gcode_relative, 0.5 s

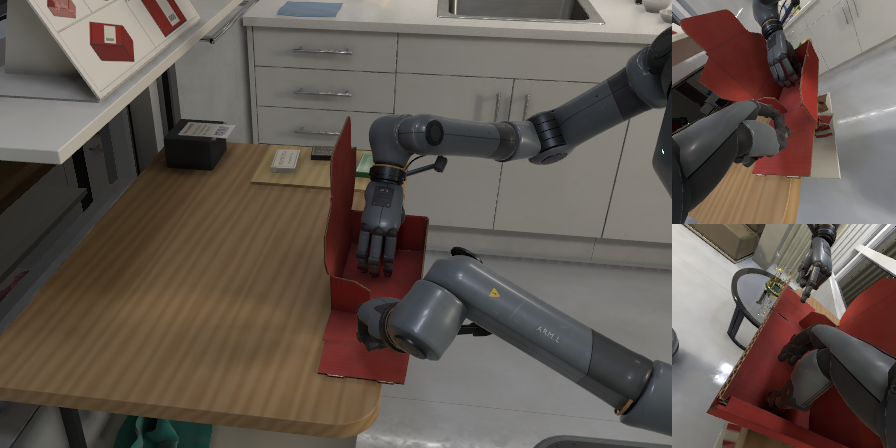R 562 -46 800, 1 -2 -100, 14 99 -2, 50, tips 17 12 124, 26 76 125, 6 83 125, -16 81 121. L 546 220 810, 9 -18 -98, -43 88 -20, 0, tips 35 -78 94, 30 -110 121, 6 -40 64, -13 -38 59. Base. Camera 529 997 1487, 10 -85 -51, -99 -12 1

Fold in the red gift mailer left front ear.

T1 G91 G1 X0.0 Y0.0 Z0.0 A0.0 B0.0 C0.0 S51.2
T1 M100 (index) 0.5 5.4 0.9
T1 M100 (middle) 0.0 -1.9 -0.6
T2 G91 G1 X-72.5 Y23.6 Z1.8 A-2.1 B-1.3 C-10.1 S0.0
